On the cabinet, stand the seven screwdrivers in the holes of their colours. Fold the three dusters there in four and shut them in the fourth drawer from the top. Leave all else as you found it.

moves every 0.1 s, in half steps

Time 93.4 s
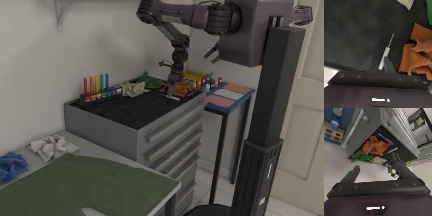C522 R576591676428567483523500403110e697520670 L523631630486599505534500594034e491520584

L522508511506528511500
L518516508505522509500
L513524507504516507500
L508526502502510504500
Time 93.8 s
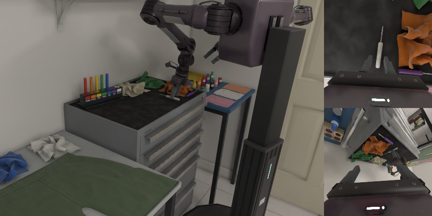C522 R576591676428567483523500403110e697521670 L528635633480597513553500585034e494522589

L504522498501504502500
L501512497
L501504497500500500500
hold
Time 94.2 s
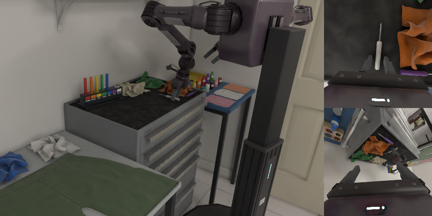C522 R576591676427567483523500403110e697520670 L529638633479597513555500583034e495524590

hold
L501500497500500500466
hold
hold
hold
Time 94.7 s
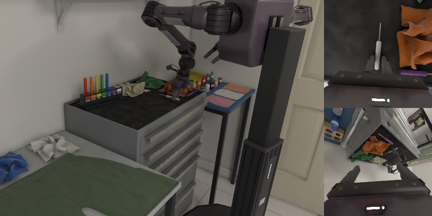C522 R576591676427567483523500403110e697521670 L529638634479597514555500583020e495524590

hold
hold
hold
hold
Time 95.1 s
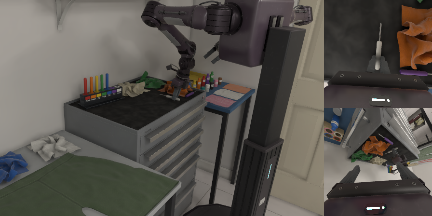C522 R576591676427567483523500403110e697521670 L529638633479597513555500583013e495524590

hold
hold
L498472496499498498500
L495446496498492496500
L489454492498480492500
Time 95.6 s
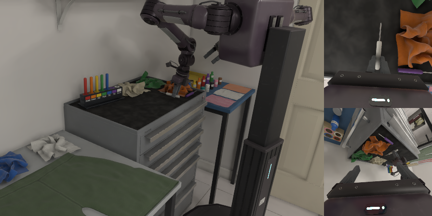C522 R576591677427567483523500403110e697521670 L528632633480597512553500585013e494521588

L485472490496470489500
L481484490495466487500
L479492491495466487500e488496479
L482494492495466487500
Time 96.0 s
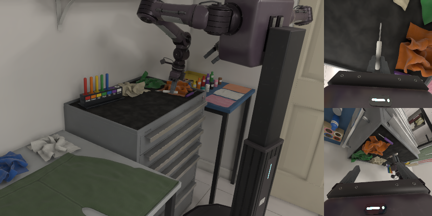C522 R576591676427567483523500403110e697521670 L524628632488599505530499595013e490519583

L484492491497466486500
L484492491497466486500
L481494490499466487500
L482492492499466487500
